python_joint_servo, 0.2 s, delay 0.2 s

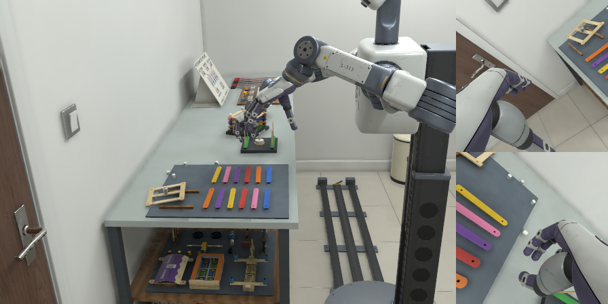R joints 64 53 -79 114 40 -67 61, 548 -193 117, 0 0 -100, 99 11 0, 24, tips 15 28 124, 24 66 126, 6 67 125, -10 40 66, -21 39 60. L joints 67 106 -40 133 94 -74 33, 374 388 368, 0 0 -100, -100 0 0, 96, tips 15 12 123, 21 -106 124, 4 -106 125, -13 -107 122, -28 -104 102. Torso joints 746. Base. Camera 236 1556 761, 20 -91 -37, -98 -20 -6
right.servo_j([1.119, 0.927, -1.379, 1.993, 0.698, -1.168, 1.068])
right.gripper.move(0.024)
right.move_thumb(0.015, 0.028, 0.124)
right.move_index(0.024, 0.066, 0.126)
right.move_middle(0.006, 0.067, 0.125)
right.move_ring(-0.010, 0.040, 0.066)
right.move_little(-0.021, 0.039, 0.060)
left.servo_j([1.162, 1.846, -0.701, 2.322, 1.635, -1.287, 0.584])
left.gripper.move(0.096)
left.move_thumb(0.015, 0.012, 0.123)
left.move_index(0.021, -0.106, 0.124)
left.move_middle(0.004, -0.106, 0.125)
left.move_ring(-0.013, -0.107, 0.122)
left.move_little(-0.028, -0.104, 0.102)
torso.move(0.746)
base.move(0.000, 0.000, 0.000)

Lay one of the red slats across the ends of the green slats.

right.servo_j([1.061, 0.668, -1.448, 1.955, 0.517, -1.307, 1.263])
right.move_thumb(0.014, 0.027, 0.124)
right.move_middle(0.006, 0.067, 0.126)
left.servo_j([1.162, 1.850, -0.708, 2.324, 1.633, -1.279, 0.583])
torso.move(0.748)
